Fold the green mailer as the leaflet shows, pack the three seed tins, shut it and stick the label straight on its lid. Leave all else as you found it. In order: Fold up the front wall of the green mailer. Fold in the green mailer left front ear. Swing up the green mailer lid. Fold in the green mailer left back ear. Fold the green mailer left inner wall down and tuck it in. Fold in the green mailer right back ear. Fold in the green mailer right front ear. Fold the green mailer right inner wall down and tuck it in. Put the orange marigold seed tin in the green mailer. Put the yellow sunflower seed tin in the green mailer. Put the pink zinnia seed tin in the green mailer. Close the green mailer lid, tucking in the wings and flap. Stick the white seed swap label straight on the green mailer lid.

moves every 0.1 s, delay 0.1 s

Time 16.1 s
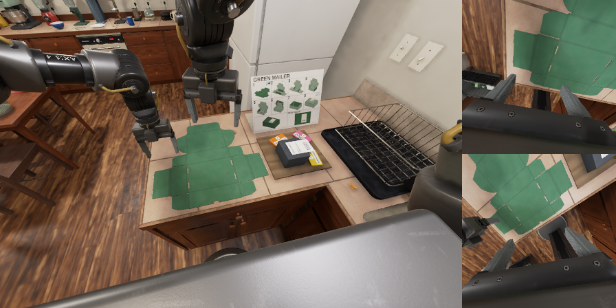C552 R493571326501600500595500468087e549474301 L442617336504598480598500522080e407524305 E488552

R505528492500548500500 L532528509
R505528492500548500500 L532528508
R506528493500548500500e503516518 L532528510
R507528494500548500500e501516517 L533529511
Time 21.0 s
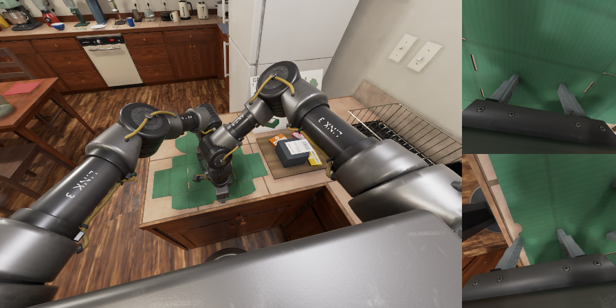C552 R492658316499600505478495597071e534549336 L480658349504598481598500522080e450561313 E488552

R498493509
R498491509
R498489510
R497488511
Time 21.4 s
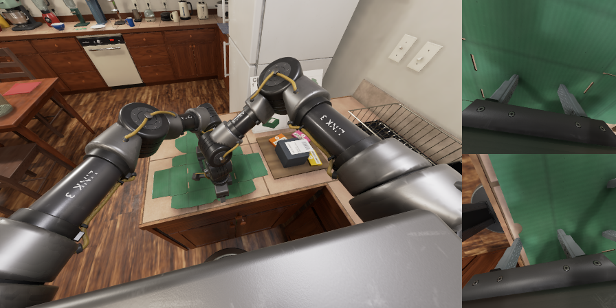C552 R492655317499600504478496597071e534546336 L480658349504598481598500522080e450561313 E488552

R497488513
R497489514
R497490514
hold
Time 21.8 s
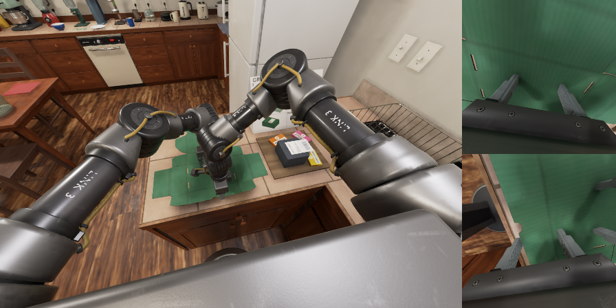C552 R491650318499600504478496597071e536542336 L480658349504598481598500522080e450561313 E488552

hold
R498501509
hold
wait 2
R501509497504501501500
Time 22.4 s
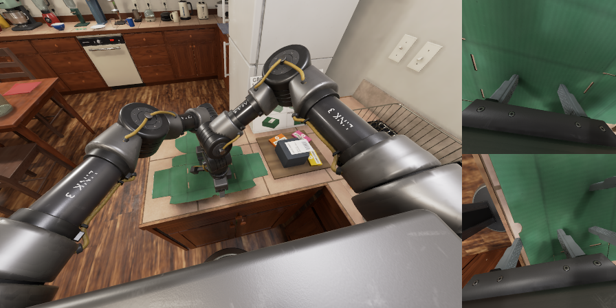C552 R491649319499600504478496597071e536541336 L480658349504598481598500522080e450561313 E488552

R503517488505501502500e487511496
R502521489506500502500e486516496
R501519496506500501500e488514496
R500511504506500501500e491508497
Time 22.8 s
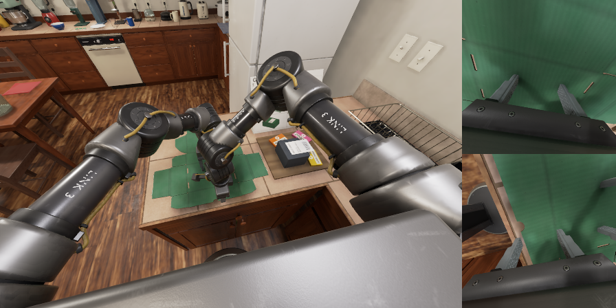C552 R492655314498599511479489597070e532547334 L480658348504598481598500522080e451561313 E488552

R498502509506500501500e495503498
R498493509510500502500e495501497
R499486507514500503500e489499495
R499481508516500504500e481492492
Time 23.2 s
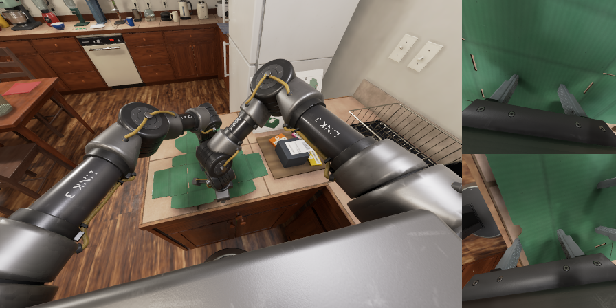C552 R492654316495597523479476595070e528547333 L480658348504598481598500522080e450561313 E488552

R498480509516500504500e475488488
R498480511513500503500
R497483512509499503483
R498488511503497506500
